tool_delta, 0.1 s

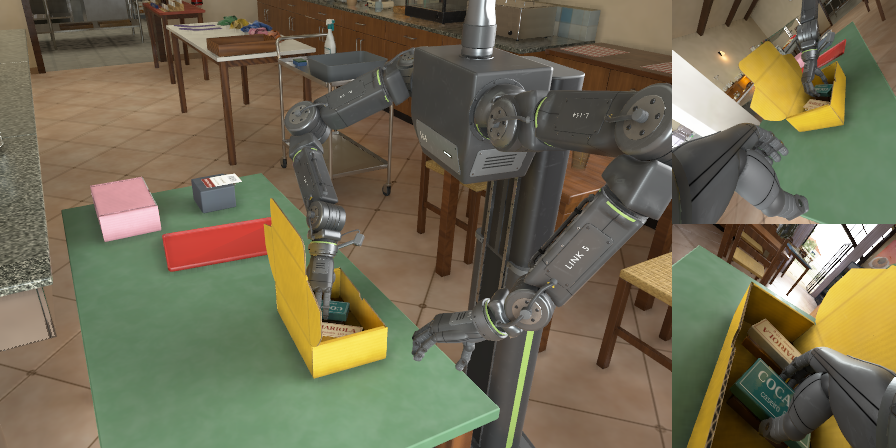R -28 752 1045, -1 100 0, -14 0 -99, 46, tips 13 6 105, 18 65 106, 3 64 105, -11 64 103, -23 61 92. L 175 644 753, -16 99 7, 90 17 -40, 52, tips 13 -7 105, 18 -72 105, 3 -72 105, -10 -73 102, -23 -75 92. Base. Camera 796, 0 46 89, 100 0 0

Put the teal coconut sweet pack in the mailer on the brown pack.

R500500500500500500511t500496500i500507500m500508500r500508500l500510500 L500500500500500500501t500499500i500500500m500501500r499501500l500500500 B500500500
